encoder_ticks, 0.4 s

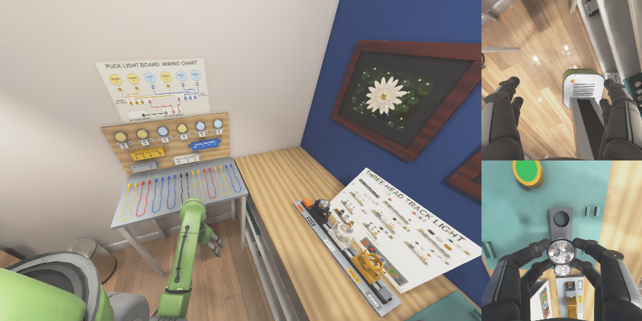R joints 71 -13 72 55 118 150 -73, 214 -596 140, 0 -1 -100, -50 87 -1, 33, tips 19 -25 146, 18 24 146, -18 22 146, -18 -22 146. L joints 8 -26 49 94 67 -156 149, 390 243 78, 0 0 -100, 0 -100 0, 126, tips 18 74 147, 18 -74 147, -18 -74 147, -18 74 147. Torso joints 775. Base. Camera 115 17 794, 77 17 -62, 22 -98 0
2860,1895,2871,2674,3393,3751,1216,33,19,-25,146,18,24,146,-18,22,146,-18,-22,146,2143,1748,2602,3114,2810,271,3738,126,18,74,147,18,-74,147,-18,-74,147,-18,74,147,775,0,0,2048

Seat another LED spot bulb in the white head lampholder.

2706,1897,2950,2624,3308,3852,1278,18,18,-9,141,18,1,138,-18,0,138,-18,-1,138,2143,1747,2602,3114,2811,271,3738,126,18,74,147,18,-74,147,-18,-74,147,-18,74,147,775,0,0,2048
